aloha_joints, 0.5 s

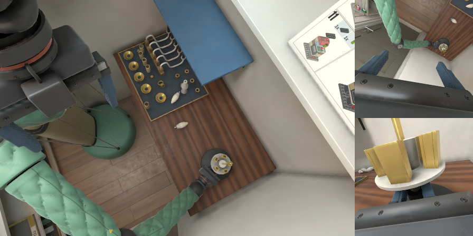R joints 60 51 -112 69 -113 -49 12, 874 -411 83, 78 62 -2, 62 -78 0, 27. L joints 124 2 -71 92 126 -88 43, 464 -317 933, -6 -28 -96, 83 51 -20, 110. Torso joints 921. Base. Camera 601 -399 1215, 5 24 -97, 99 -11 2
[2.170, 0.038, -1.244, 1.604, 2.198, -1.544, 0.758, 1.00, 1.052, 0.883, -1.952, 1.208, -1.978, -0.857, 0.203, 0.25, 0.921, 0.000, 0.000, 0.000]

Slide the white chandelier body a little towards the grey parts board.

[2.169, 0.040, -1.245, 1.608, 2.198, -1.542, 0.760, 1.00, 0.993, 0.912, -1.836, 1.312, -1.784, -0.782, -0.021, 0.00, 0.922, 0.000, 0.000, 0.000]
